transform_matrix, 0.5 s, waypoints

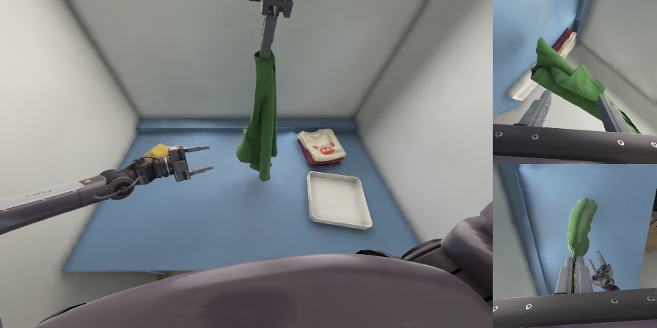R 529 -116 551, 12 6 -99, -98 15 -11, 2. L 518 70 223, 26 -95 -17, 56 1 83, 66. Base. Camera 129 -10 690, 59 -9 -80, -16 -99 0
right matrix: -0.143 -0.982 0.123 0.529 -0.986 0.151 0.065 -0.116 -0.082 -0.113 -0.990 0.551; gripper: 0.002
left matrix: 0.787 0.558 0.263 0.518 0.314 0.005 -0.949 0.070 -0.531 0.830 -0.171 0.223; gripper: 0.066
base: 0.000 0.000 0.000

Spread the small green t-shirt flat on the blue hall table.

right matrix: -0.142 -0.982 0.123 0.529 -0.987 0.150 0.064 -0.116 -0.082 -0.112 -0.990 0.551; gripper: 0.003
left matrix: 0.602 0.778 0.176 0.531 0.221 0.049 -0.974 0.055 -0.767 0.626 -0.142 0.214
